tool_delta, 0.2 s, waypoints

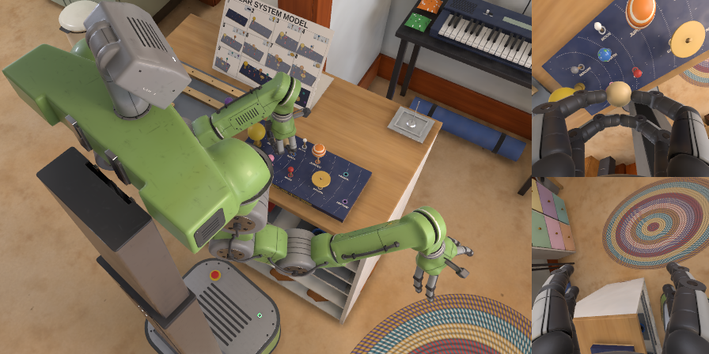R 398 1184 440, 42 91 -3, -68 29 -67, 126, tips 18 -74 147, 18 74 147, -18 74 147, -18 -74 147. L 1 1253 869, -5 100 -1, 38 1 -92, 28, tips 19 19 131, 18 -24 130, -18 -6 130, -18 5 130. Base. Camera 2260, -3 85 52, 100 3 0

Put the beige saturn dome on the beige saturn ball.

R500500500 L524549511500501513485t500494498i500510497m500508496r500492496 B500500500
